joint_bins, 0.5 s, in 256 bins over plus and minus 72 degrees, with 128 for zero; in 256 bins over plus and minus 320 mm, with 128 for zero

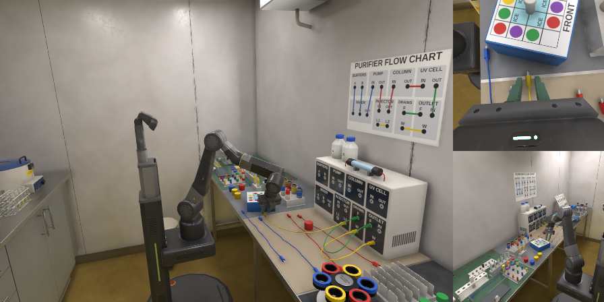R joints 36 31 78 25 89 -129, 430 -228 34, 1 50 -86, 100 -2 0, 26. Torso joints 306. Base. Camera -113 -1433 683, 26 94 -23, 96 -28 -4

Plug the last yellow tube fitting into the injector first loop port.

128 130 130 128 124 126 60 128 128 128 128
